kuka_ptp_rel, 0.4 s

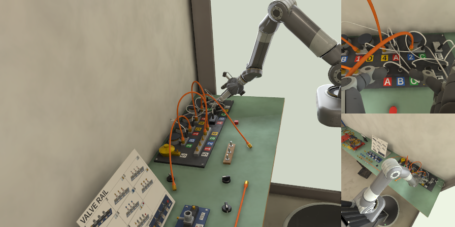R joints 17 42 -14 117 -36 -40 136, 677 -234 144, 73 -3 -68, -10 -99 -6, 46, tips 0 -36 158, 30 123 159, 0 33 160, -30 110 169. Torso joints 878. Base. Camera 278 1547 1019, 33 -83 -46, -94 -31 -12

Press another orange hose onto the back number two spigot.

PTP_REL {A1 0.56, A2 0.93, A3 0.49, A4 -1.26, A5 -0.54, A6 0.32, A7 0.47}
GRIP(46.4)
SET_ring({ring_x 0.0, ring_y 0.6, ring_z -1.9})
SET_base({forward 0.5, left 0.0, turn_left -0.01})
